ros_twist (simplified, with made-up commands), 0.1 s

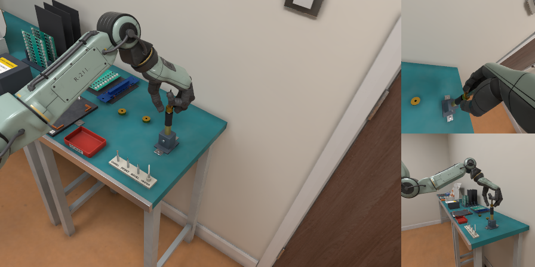R 615 -297 155, 0 0 -100, 53 -85 0, 24, tips 19 35 149, 30 78 150, 8 78 150, -13 48 79. Camera -31 -483 702, 72 10 -69, 25 -96 13

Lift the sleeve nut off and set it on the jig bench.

twist: {linear: {x: 0.003, y: -0.002, z: 0.002}, angular: {x: 0.00, y: 0.00, z: -1.40}}
gripper: {position: 0.023}
thumb: {thumb_x: 0.003, thumb_y: 0.010, thumb_z: 0.000}
index: {index_x: 0.000, index_y: -0.015, index_z: 0.000}
middle: {middle_x: 0.000, middle_y: -0.009, middle_z: -0.001}
ring: {ring_x: 0.000, ring_y: 0.000, ring_z: 0.000}
